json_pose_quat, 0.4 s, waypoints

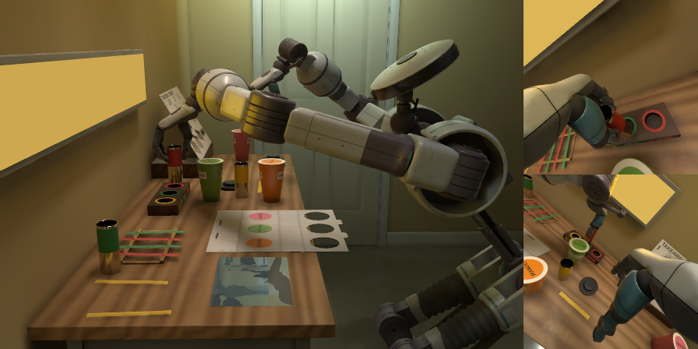R 578 -430 1111, 0 0 -100, 98 17 -1, 119, tips 21 -14 152, 30 130 154, 6 130 155. L 870 -210 1010, -1 1 -100, -97 -25 1, 37, tips 21 -27 153, 34 -85 155, 8 -85 154. Base. Camera 578 1408 1359, 0 -97 -25, -100 0 -1
{"right": {"position": [0.578, -0.430, 1.111], "rotation": [0.001, -0.642, -0.766, 0.002], "gripper": 0.119, "thumb": [0.021, -0.014, 0.152], "index": [0.030, 0.130, 0.154], "middle": [0.006, 0.130, 0.155]}, "left": {"position": [0.870, -0.210, 1.010], "rotation": [0.000, -0.790, 0.613, 0.006], "gripper": 0.037, "thumb": [0.021, -0.027, 0.153], "index": [0.034, -0.085, 0.155], "middle": [0.008, -0.085, 0.154]}, "base": [0.000, 0.000, 0.000]}

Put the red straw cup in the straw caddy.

{"right": {"rotation": [0.002, -0.642, -0.766, 0.001]}, "left": {"position": [0.887, -0.284, 0.995], "rotation": [0.006, -0.795, 0.606, 0.000], "gripper": 0.023, "thumb": [0.023, -0.046, 0.149], "index": [0.032, -0.075, 0.152], "middle": [0.008, -0.078, 0.152]}}
